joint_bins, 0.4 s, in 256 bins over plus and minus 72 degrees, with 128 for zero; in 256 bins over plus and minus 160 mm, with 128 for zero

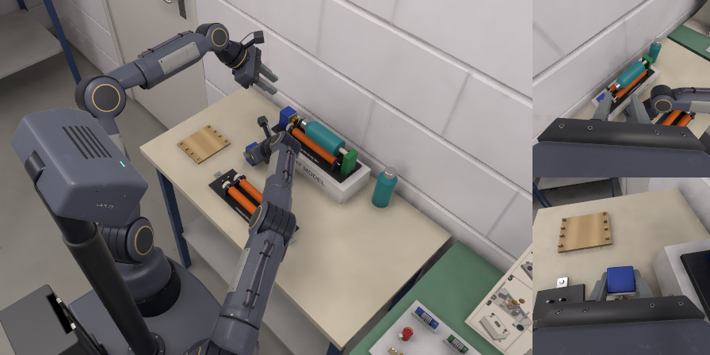R joints -34 92 11 22 12 52 117, 567 352 42, 1 71 -71, 100 -2 0, 42. L joints 33 21 33 69 -3 58 123, 605 307 331, 58 -37 -72, -66 -73 -16, 34. Torso joints 504. Base. Camera -47 -468 1176, 40 49 -78, 78 -63 1

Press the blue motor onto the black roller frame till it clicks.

127 112 129 152 129 120 129 69 128 128 128 128 128 128 128 79 128 128 128 128
